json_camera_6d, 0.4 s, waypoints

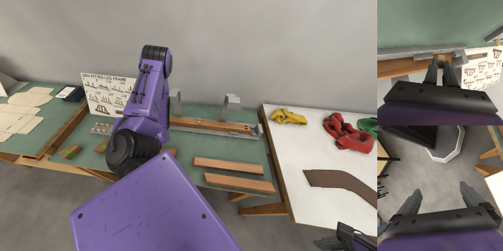R 378 389 343, -32 70 63, 48 -45 75, 94. L -199 12 819, -30 -19 93, -92 -19 -34, 18. Base. Head 52 54. Camera 750, 0 -59 -81
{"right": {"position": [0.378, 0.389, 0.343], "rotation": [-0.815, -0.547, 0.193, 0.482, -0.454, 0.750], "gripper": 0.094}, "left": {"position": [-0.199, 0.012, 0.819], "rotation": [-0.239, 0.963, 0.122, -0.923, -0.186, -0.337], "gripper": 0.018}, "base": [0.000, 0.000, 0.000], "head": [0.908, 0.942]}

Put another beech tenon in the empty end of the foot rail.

{"right": {"position": [0.378, 0.389, 0.343], "rotation": [-0.814, -0.548, 0.192, 0.482, -0.454, 0.750], "gripper": 0.094}, "left": {"position": [-0.020, 0.013, 0.797], "rotation": [-0.263, 0.955, 0.137, -0.900, -0.192, -0.391], "gripper": 0.000}, "base": [0.000, 0.000, 0.000], "head": [0.907, 0.942]}
